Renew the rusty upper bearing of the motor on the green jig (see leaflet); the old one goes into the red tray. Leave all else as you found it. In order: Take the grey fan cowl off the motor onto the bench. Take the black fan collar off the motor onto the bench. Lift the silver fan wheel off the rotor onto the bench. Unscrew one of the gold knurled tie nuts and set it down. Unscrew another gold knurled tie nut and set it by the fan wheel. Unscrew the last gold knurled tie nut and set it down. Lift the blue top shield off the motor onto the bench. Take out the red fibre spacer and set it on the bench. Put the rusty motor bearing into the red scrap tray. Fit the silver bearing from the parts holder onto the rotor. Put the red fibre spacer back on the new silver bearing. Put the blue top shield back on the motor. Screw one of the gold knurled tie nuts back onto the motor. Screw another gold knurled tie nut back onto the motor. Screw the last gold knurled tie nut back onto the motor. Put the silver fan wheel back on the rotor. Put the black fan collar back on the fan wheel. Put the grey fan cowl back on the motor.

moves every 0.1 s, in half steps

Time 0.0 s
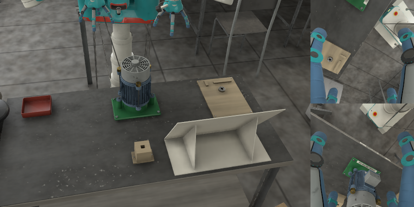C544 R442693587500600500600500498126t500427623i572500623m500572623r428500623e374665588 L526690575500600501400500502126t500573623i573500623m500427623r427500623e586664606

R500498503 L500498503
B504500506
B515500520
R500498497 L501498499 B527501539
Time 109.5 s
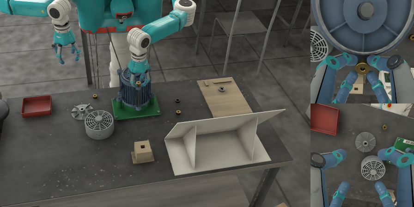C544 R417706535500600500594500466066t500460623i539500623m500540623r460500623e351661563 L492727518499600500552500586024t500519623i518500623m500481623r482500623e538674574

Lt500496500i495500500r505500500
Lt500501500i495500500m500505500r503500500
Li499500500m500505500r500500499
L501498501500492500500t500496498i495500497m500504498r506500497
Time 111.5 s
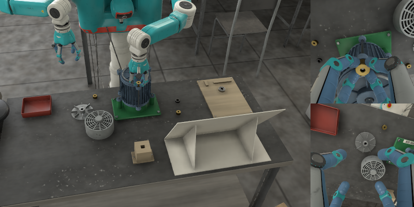C544 R417706535500600500594500466066t500460623i539500623m500540623r460500623e351661563 L492727519500600500440500420016t500515622i514500623m500486623r485500623e538676575

L497496500500388500500t500484490i475499484r526499483
L499496499500388500500i475499484r526499484
L499494499500388500500i475498484r526498484
L499494499500388500500i475498484m500524485r526498484
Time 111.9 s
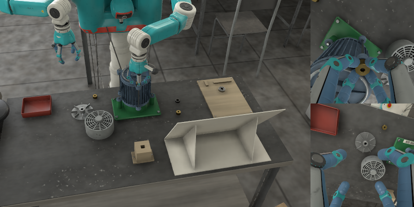C544 R417706535500600500594500466066t500460623i539500623m500540623r460500623e351661563 L492727519500600500519501402016t500515622i514500623m500486623r485500623e538678575

L499496499499388499500i475498484r526498484
L499496499499388499500i475498485r526498484
L499494499500386500500i475498485r526498484
L500494497500386500500i475498484r526498484
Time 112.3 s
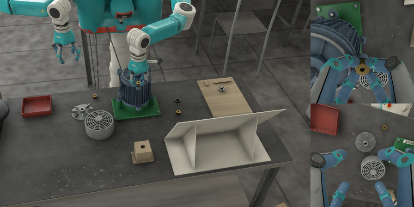C544 R417706535500600500594500466066t500460623i539500623m500540623r460500623e351661563 L492727519500600500585500448016t500515622i515500623m500486623r485500623e538678575

L501496499500388500500i474498483r525498483
L501494499500396500500t500487493i480498488m500518489r520498488e500510503
L501494499500434500500t500495498i493499497m500507497r507499497
L500494500499484499500t500501500i501500500m500499500r499500500
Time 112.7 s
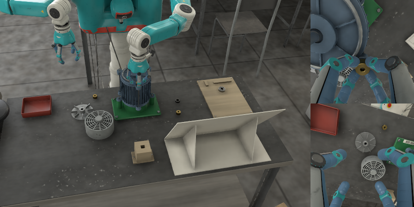C544 R417706535500600500594500466066t500460623i539500623m500540623r460500623e351662563 L492727519500600501599500514017t500516622i515500623m500486623r485500623e537680575

L500492500499544499500t500502500i502500500m500498500r498500500
L501492499499590501500t500503500i503500500m500497500r497500500
L501494501499608501500t500503499i503500499m500496499r496500499
L500496503500610500500i502500499m500497500r497500500
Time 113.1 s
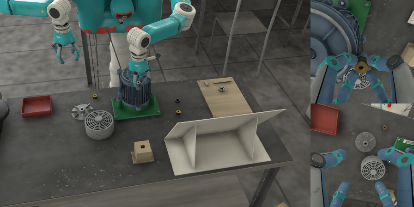C544 R417706535500600500594500466066t500460623i539500623m500540623r460500623e351661563 L492726518500600500593500462023t500519623i519500624m500482623r482500623e538678575

L500496503499612499500t500500499
L499496501500612500500t500499500i503500500m500498500r498500500
L500496503500612500500t500500501m500498500r498500500
L500498503500612500500t500502501m500498500r498500500
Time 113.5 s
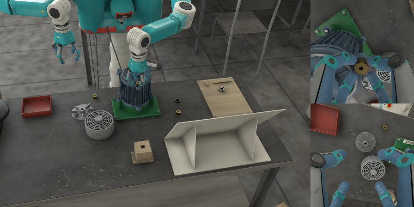C544 R417706535500600500594500466066t500460623i539500623m500540623r460500623e351661563 L492726518500600500535500406026t500520622i521500623m500480623r480500623e537677575

L500498503499612501500
L499498501499612501500m500499500
L500496503499612499500
L500496503499612499500e500502500
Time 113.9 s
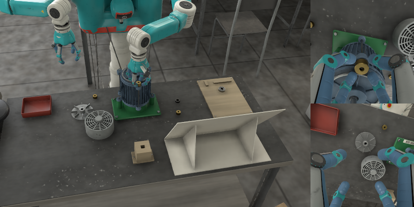C544 R417706535500600500594500466066t500460623i539500623m500540623r460500623e351661563 L492726518500600500454500411030t500522623i522500623m500479623r479500623e538675575

L500496500500612500500
L499498501500612500500
L500496503500612500500
L500496503500612500500
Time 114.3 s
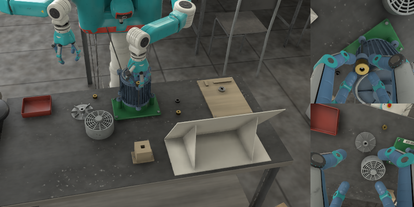C544 R417706535500600500594500466066t500460623i539500623m500540623r460500623e351661563 L492726518500600500403500474030t500522623i522500623m500479623r478500623e538675575

L501498501499610501500
L500498500499610501500
L499498501500612500500
L497496503500612500500
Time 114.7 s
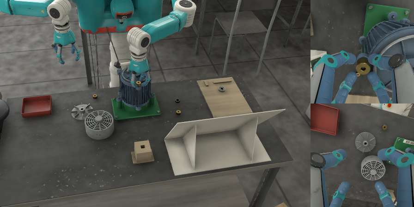C544 R417706535500600500594500466066t500460623i539500623m500540623r460500623e351661563 L492726518500600500415500553030t500522623i522500623m500479623r478500623e538674574

L500496503500612500500
L501498501500612500500
L501498501500612500500
L500498503500612500500
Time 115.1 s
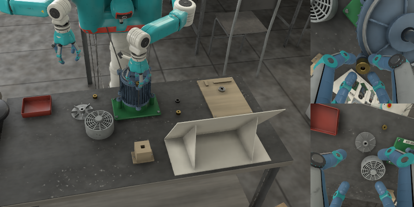C544 R417706535500600500594500466066t500460623i539500623m500540623r460500623e351661563 L492726518500600500483500598030t500522623i522500623m500479623r478500623e538674574

L500498503500612500500
L499498501499604501500t500497500i496500500m500503500r504500500
L499500501499566501500t500496500i495500500m500504500
L500502503500526500500t500496500r504500500
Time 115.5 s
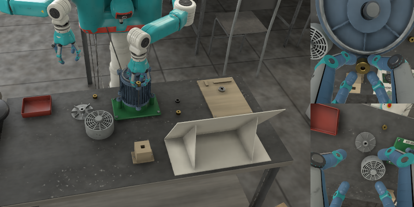C544 R417706535500600500594500466066t500460623i539500623m500540623r460500623e351661563 L492727518499600500550500587026t500520623i520500623m500480623r481500623e538673574

Lt500496500i495500500m500504500r505500500
Lt500496500i495500500m500504500r505500500
Lt500498500i495500500m500504500r505500500
Lt500501500i499500500m500505500r500500499
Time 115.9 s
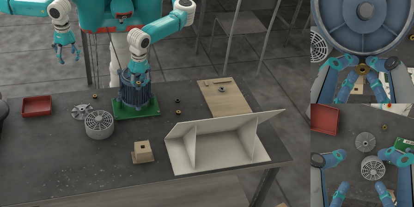C544 R417706535500600500594500466066t500460623i539500623m500540623r460500623e351661563 L492727518500600500552500586020t500517623i516500624m500484623r484500624e538673574

L499498501500492500500t500494497i490500495m500509496r510500495
L499498501500456500500t500486493i481500489m500517490r519500489e496512499
L499498501500416500500t500481490i474500483m500524484r526500484
L500496503500396500500t500482490m500523485
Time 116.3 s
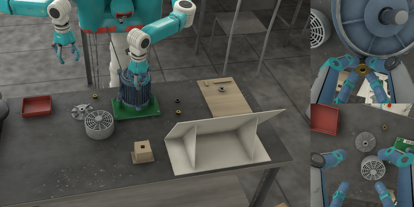C544 R417706535500600500594500466066t500460623i539500623m500540623r460500623e351661563 L492727518500600500512500599016t500515623i515500623m500486622r485500623e538675575

L499496501500394500500
L499496501500394500500i476500485
L499496501500392500500
L499496501500392500500
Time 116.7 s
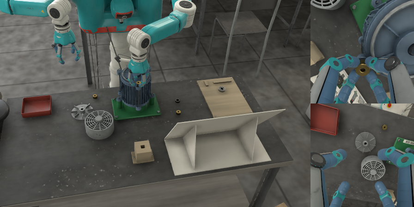C544 R417706535500600500594500466066t500460623i539500623m500540623r460500623e351661563 L492727518500600500438500578016t500515623i514500623m500486622r485500623e538675575

L499496501500392500500
L499496501500392500500
L499496501500392500500
L499496501500394500500
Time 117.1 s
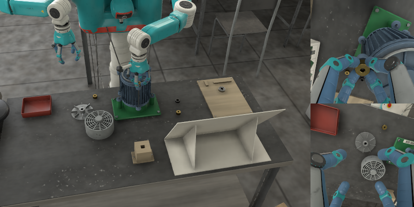C544 R417706535500600500594500466066t500460623i539500623m500540623r460500623e351661563 L492727518500600500400500510016t500515623i514500623m500486622r485500623e538675575

L499496501500394500500
L497496500500392500500
L497496500500392500500
L497496500500392500500
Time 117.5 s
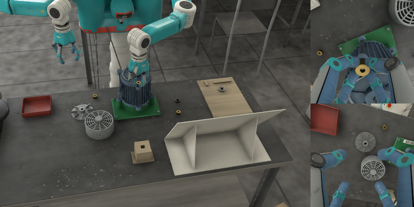C544 R417706535500600500594500466066t500460623i539500623m500540623r460500623e351661563 L492727519500600500423500436016t500515623i514500623m500486622r485500623e538676575

L497496500500392500500e497510500
L499496499500394500500
L499496499500394500500
L499496499500392500500
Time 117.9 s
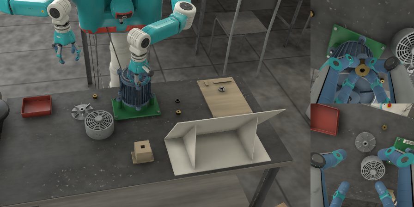C544 R417706535500600500594500466066t500460623i539500623m500540623r460500623e351662563 L492727519500600500492500400016t500515623i515500623m500486623r485500623e538677575

L499496499500392500500
L499496499500392500500
R499498501 L499494499500392500500
L499494499500392500500
